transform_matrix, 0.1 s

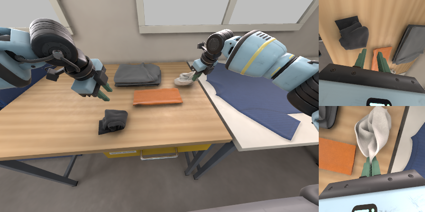R 721 -256 897, 34 11 -93, 39 -92 4, 3. L 568 162 945, 33 -12 -94, 93 -16 34, 32. Base. Head -6 46. Camera 225 -8 1209, 69 -7 -72, -10 -99 0
right matrix: 0.854 0.395 0.339 0.721 0.382 -0.918 0.105 -0.256 0.353 0.040 -0.935 0.897; gripper: 0.003
left matrix: 0.193 0.925 0.327 0.568 0.979 -0.161 -0.122 0.162 -0.060 0.344 -0.937 0.945; gripper: 0.032
base: 0.000 0.000 0.000
head: -0.101 0.797

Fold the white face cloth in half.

right matrix: 0.811 0.446 0.378 0.727 0.444 -0.891 0.097 -0.256 0.380 0.089 -0.921 0.932; gripper: 0.000
head: -0.100 0.795
